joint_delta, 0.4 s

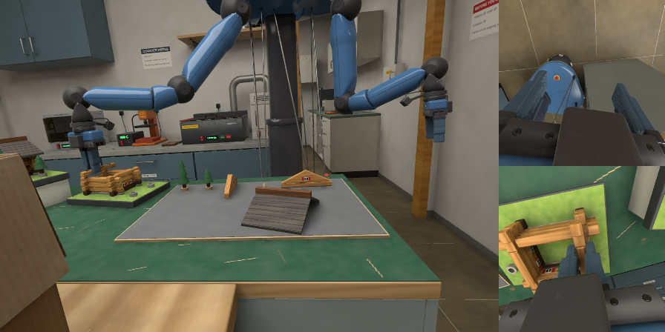R joints 68 36 59 0 -95 -46, 287 -738 98, 0 0 -100, -39 -92 -1, 13. L joints 35 -5 118 0 -108 27, 352 405 110, 7 5 -100, 88 -47 4, 94. Torso joints 843. Base. Camera 1175 -316 271, -97 9 -23, 11 99 -7

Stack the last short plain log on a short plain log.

R503509478499515497487 L499500501499500500500 B500500500
